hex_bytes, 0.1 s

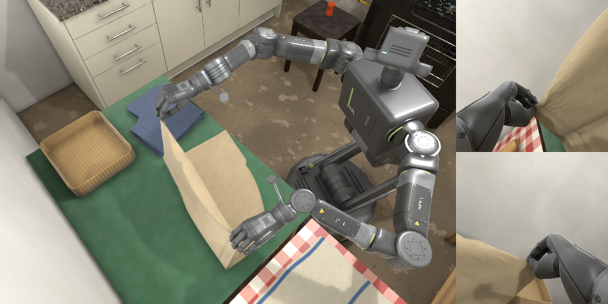R -203 782 624, -52 80 -30, -70 -60 -39, 0, tips 13 52 119, 19 57 125, 3 57 126, -12 52 122, -28 54 109. L 25 909 264, -52 80 -30, 70 60 40, 0, tips 16 -50 121, 25 -58 126, 4 -57 125, -12 -51 122, -27 -53 109. Base. Camera 1871, 0 85 53, 100 0 0

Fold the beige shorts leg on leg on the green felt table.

7F97E37FF7F3801800FFF8008008008008008008008008008008008008008008008068117FD8127FC804FFF800800800800800800800800800800800800800800800800800800
